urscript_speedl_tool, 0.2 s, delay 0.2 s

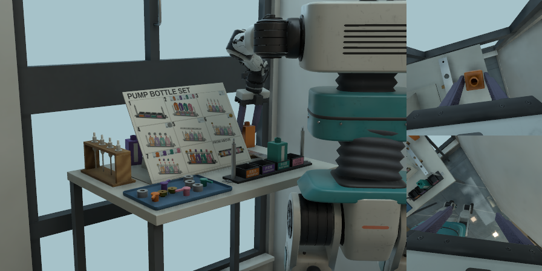R 630 44 1591, 0 100 0, 100 0 -6, 128. L 168 399 1987, -13 97 21, 85 0 53, 58. Base. Camera 465, 0 21 98, 100 0 0

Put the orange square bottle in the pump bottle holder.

speedl(in_tool([0.000, 0.000, 0.000, 0.00, 0.00, 0.00]), a=5) # right
rq_move(0) # right
speedl(in_tool([0.000, 0.000, 0.000, 0.00, 0.00, 0.00]), a=5) # left
rq_move(219) # left
set_base([0.000, 0.000, 0.00])
